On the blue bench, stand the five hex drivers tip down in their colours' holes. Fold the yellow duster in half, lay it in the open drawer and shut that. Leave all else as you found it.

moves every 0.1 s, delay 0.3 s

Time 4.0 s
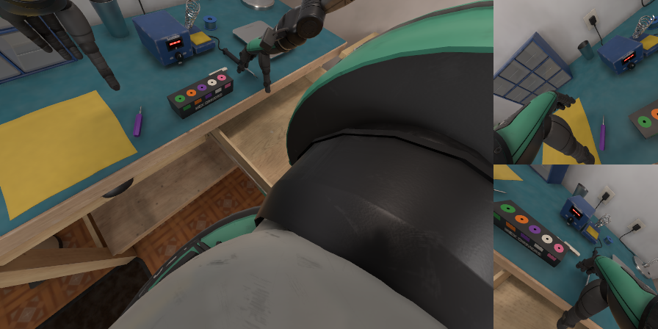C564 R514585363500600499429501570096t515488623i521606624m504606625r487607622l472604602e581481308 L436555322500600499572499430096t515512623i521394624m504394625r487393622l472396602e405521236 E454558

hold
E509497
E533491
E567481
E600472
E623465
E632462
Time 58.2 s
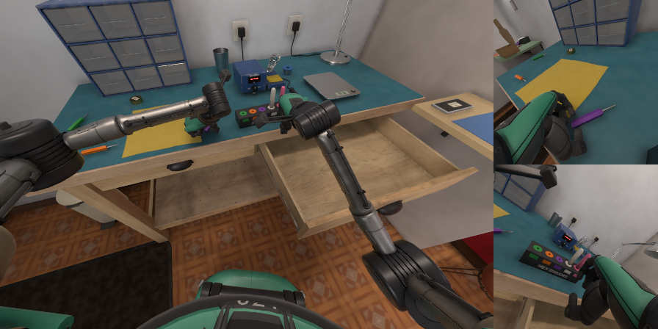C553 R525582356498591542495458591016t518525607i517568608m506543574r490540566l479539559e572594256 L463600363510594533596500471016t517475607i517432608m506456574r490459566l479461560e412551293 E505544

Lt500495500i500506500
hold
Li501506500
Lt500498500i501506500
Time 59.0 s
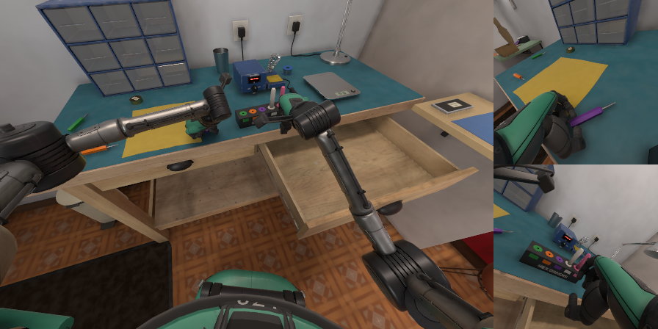C553 R525582356498591542495458591016t518525607i517568608m506543574r490540566l479539559e572594256 L463600363509594533596500471006t517470607i518441609m506456574r490459566l479461560e412551293 E505544

Lm500500497r500500497
Lt501497499i501503499m500500497l500500497
Lm500500497r500500497
Lt500498499l500499498
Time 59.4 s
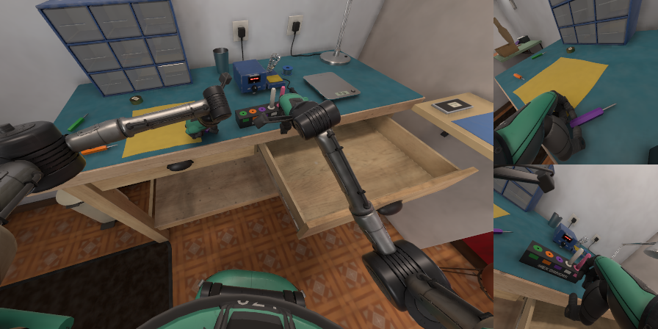C553 R525582356498591542495458591016t518525607i517568608m506543574r490540566l479539559e572594256 L463600363509594533596500471005t517469606i518442608m506456572r490459564l479461558e412551293 E505544

Lm500500498
R503498503500498500500 L500495500l500499499
R508496509500495500500 L500487500
R515493516500492500500 L502479503498504501500
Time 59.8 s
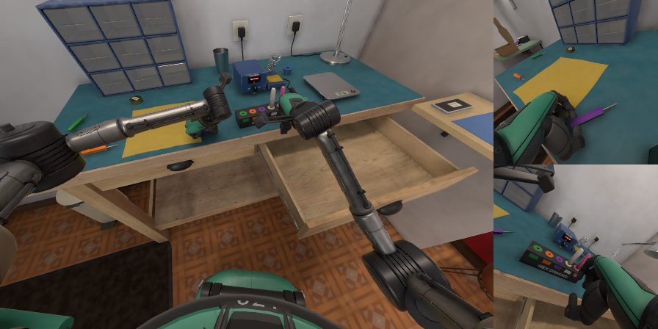C553 R525582356498591542495458591016t518525607i517568608m506543574r490540566l479539559e572594256 L463600363510594533596500471004t518468606i519442608m506456569r490459562l479460556e412551293 E505544

R521491522500488500500 L506474508496509501500
R525489526500486501500 L510469514493515503500e504481506
R526489528500485501500 L513467519491521505500e509477509
R525489527500486501500 L515466522490525507500e512477509
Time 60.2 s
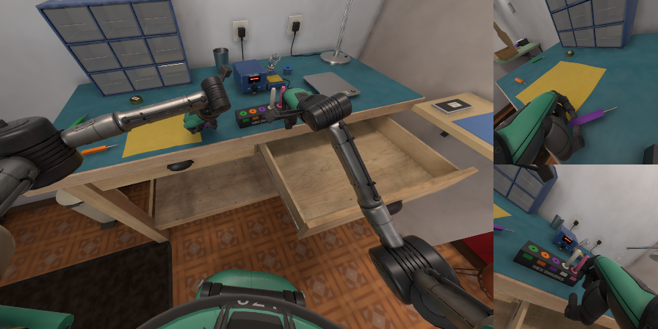C553 R532579364492591541482458589016t518525607i517568608m506543574r490540566l479539559e577591260 L464591365511595528593500463004t518468606i519442608m506456568r490459561l478460555e412548294 E505544

R522490524500488501500 L516467522490527507500e514478509
R518490519501490501500 L516468521491527508500
R514493514501492501500 L516470519491527510500
R510495510501495501500 L517472517492527511500
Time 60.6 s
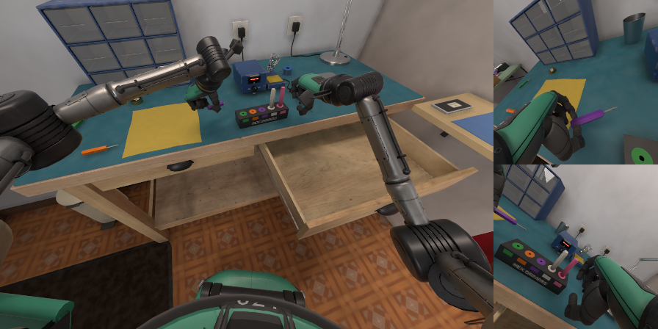C553 R541575374484591539465458584016t518525607i517568608m506543574r490540566l479539559e585582266 L470577374509599510573500432004t518468606i519442608m506456568r490459561l478460555e417539298 E505544

R505497505500498500500 L517473516494526511500
R501499501500499500500 L517475515495526511500
L517477513496527512500
R500500499 L517479511498527513500
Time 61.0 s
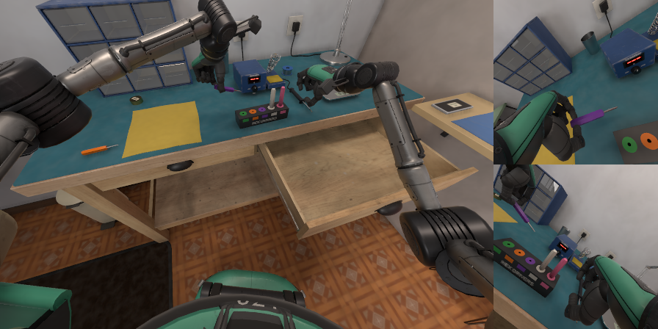C553 R544573378481591538460458581016t518525607i517568608m506543574r490540566l479539559e586578269 L477566381494600497542500409004t518468606i519442608m506456568r490459561l478460555e426531302 E505544

L517480510499527513500
L516482509500527513500e512487500
L516484508501526512500
L515486506502526512500
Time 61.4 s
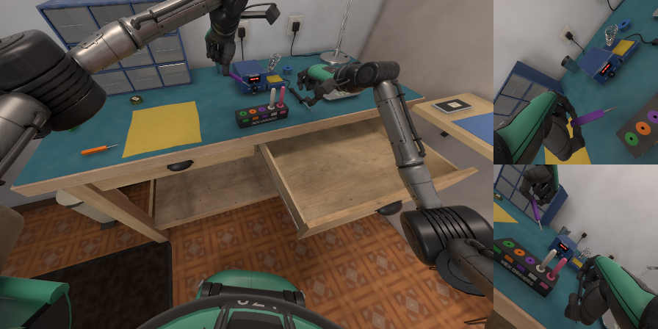C553 R544573378481590538460457581016t518525607i517568608m506543574r490540566l479539559e586578269 L483558386477597498509500400004t518468606i519442608m506456568r490459561l478460555e435525303 E505544

L516487504504527512500
L515488503505527512500
L514490501506526512500
L514493500507526511500
